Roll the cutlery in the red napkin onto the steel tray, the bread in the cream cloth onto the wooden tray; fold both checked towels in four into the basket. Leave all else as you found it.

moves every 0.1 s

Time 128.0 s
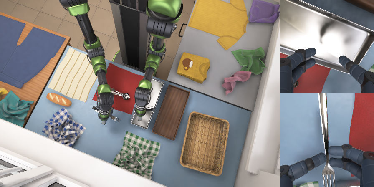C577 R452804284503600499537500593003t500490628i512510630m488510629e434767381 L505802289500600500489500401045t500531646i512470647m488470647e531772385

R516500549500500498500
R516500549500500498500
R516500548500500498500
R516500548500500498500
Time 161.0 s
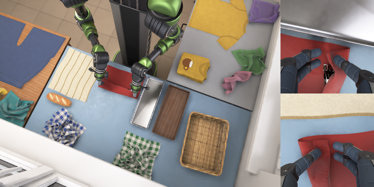C577 R440809348500600500536500593024t500479646i512520647m488520647e412767442 L499808327500600500475500403024t500521646i512480647m488480646e558760410

R502499504t500494500i500506500m500507500 L502500504t500506500i500493500m500493500
R502499504t500497500i500503500m500503500 L501499504t500503500i500497500m500497500
R501500504t500495500i500505500m500505500 L501499504t500505500i500495500m500495500
hold
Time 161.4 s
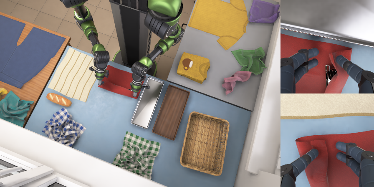C577 R441809349500600500536500593034t500474646i512525647m488525647e411767442 L499808328500600500475501403034t500526646i512475647m488475647e559759410

R500500502
hold
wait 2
R500497500 L500498500
R500491500e500492500 L500491500e500492501
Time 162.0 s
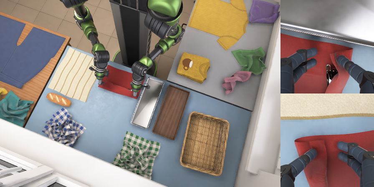C577 R441809350500600500536500593040t500471646i512528647m488528647e411767443 L499808329500600500475501403039t500529646i512473647m488472647e560759411

R500482500e500483500 L500482500e500483501
R500472500e500475499 L500472501e500475500
R500466500e500472499 L500467501e499472500
R500467500e500471499 L500467501e500471500
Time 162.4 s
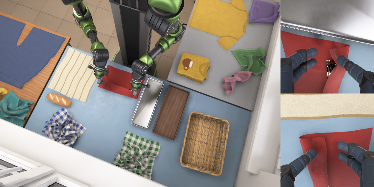C577 R441802349500600500536500593040t500471646i512528647m488528647e411761442 L499801329500600500475500403039t500529646i512472647m488472647e560753411

R500469500e500471500 L500469500e499471500
R500473501e499471500 L500473500e499471500
R500480501e499472501 L500479500e500473501
R500488501
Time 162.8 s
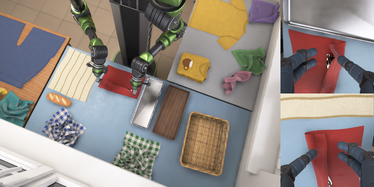C577 R441794349500600500536500593040t500471646i512528647m488528647e411752442 L499793329500600500475501403039t500529646i512472647m488472647e560744411

hold
R500498500
hold
hold
R501500498 L498500499
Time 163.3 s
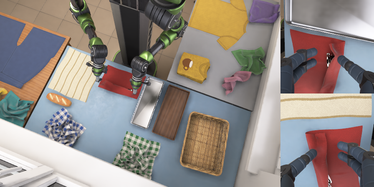C577 R441792350500600500536500593040t500471646i512528647m488528647e411750443 L499791329500600500475501403039t500529646i512472647m488472647e560742411

R502501495499500499500t500501500i500499500m500499500 L495501498500500501500t500499500i500501500
R505504489499500498500t500505499i500497499m500496499 L490502495501499502500m500501500
R507506484499500497500t500503500i500497500m500497500 L485503492501498503500t500497500i500503500m500503500
R509508478499500497500t500505499i500496499m500496499 L480504490502497504500t500495498i500504499
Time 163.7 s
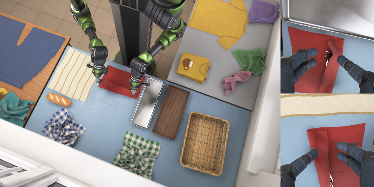C577 R442792348501600500536500593036t500473645i512527646m488526646e412750441 L497791328499600501475501403038t500528646i512473647m488472647e558743409

R510509474498500496500t500502500i500498500m500497500 L477506488502497504500t500497500i500503500m500503500
R511509472498500495500t500503500i500498500 L475506487502496505500t500497499i500503499
R512509471498500495500t500507498i500495499m500494499 L474506486502496505500t500493499i500505499m500505499
R512510471498500495500t500501500i500500501m500499500 L473506487502496505500t500499500i500501500m500501500
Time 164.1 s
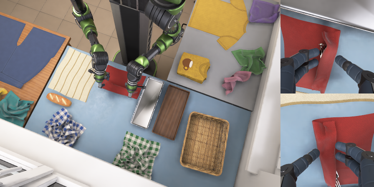C577 R445796338506600498536500593028t500478645i512523646m488522646e416752435 L489793324494600503479502402029t500523645i512477646m488476646e554747403

R512510471498500495500t500505499i500496499m500496499 L473506487502496505500t500496499i500504499m500504499
R511511473498500496500t500499502i500499501m500500501 L475507488501497504500t500501501i500501501m500502501
R510511476498500496500t500502500i500497500m500498500 L478509489501497504500t500497500i500502500m500502500
R507513482498500497500t500498501i500499501m500500501 L484512492501498503500t500500501i500500501
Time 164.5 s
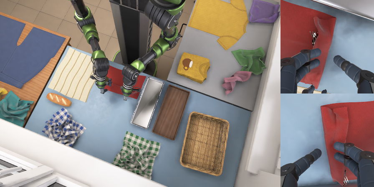C577 R449799330510599497536499593023t500480645i512521646m488520646e419754428 L482795320490599505482503402025t500521645i512480646m488479646e550750396

R505514488 L488514495t500496499i500503499m500503499
R503515493 L494515498t500501500i500500501m500501500
R502514497 L497515499
R501511499 L499512500t500502501i500499501
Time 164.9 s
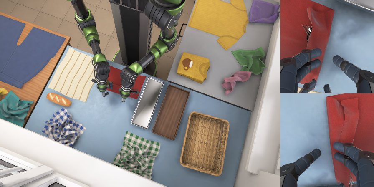C577 R450803326513599495535500593024t500479645i512520647m488520647e420754426 L478800318488599505484503401021t500519645i512481646m488481646e548751394

R500508501 L500509500
hold
R500502501
hold
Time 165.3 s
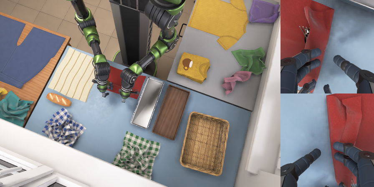C577 R450806326513599495536500593024t500479645i512520647m488520647e420754426 L478803318487599505484503401024t500521645i512480647m488480646e548751394

L500500501
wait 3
R500501501 L500500501
L500501501
R500502501
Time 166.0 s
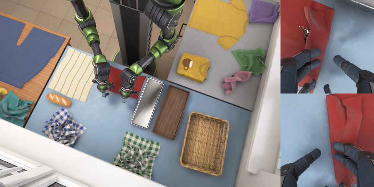C577 R450806326513599495535500593024t500479645i512520647m488520647e420754426 L478803318487599505484503401024t500521646i512480647m488480646e548751394

L500501501
R500502500 L500501501
hold
R501501500 L500501501
